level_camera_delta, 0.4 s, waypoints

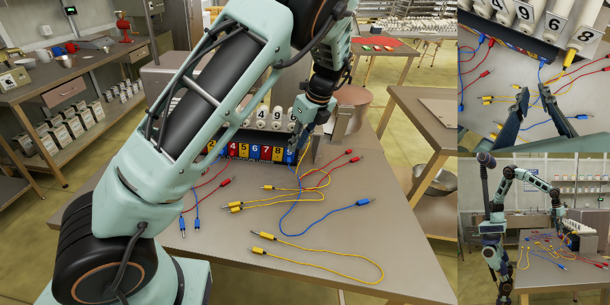R 210 436 614, -9 97 21, 91 0 42, 25. Base. Camera 1465, -2 60 80, 100 3 0

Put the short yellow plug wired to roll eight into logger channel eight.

R452545484506424507500 B500500500
